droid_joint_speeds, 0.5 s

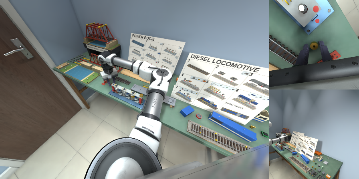R joints 42 95 -89 90 -85 90 -149, 797 35 19, 1 0 -100, -30 95 0, 30. Torso joints 521. Base. Camera 247 -19 512, 66 -16 -73, -23 -97 0

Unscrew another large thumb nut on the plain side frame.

[-0.01, 0.16, 0.15, -0.06, 0.15, 0.15, -0.01, 0.73, 0.000, 0.000, 0.000, 0.000]
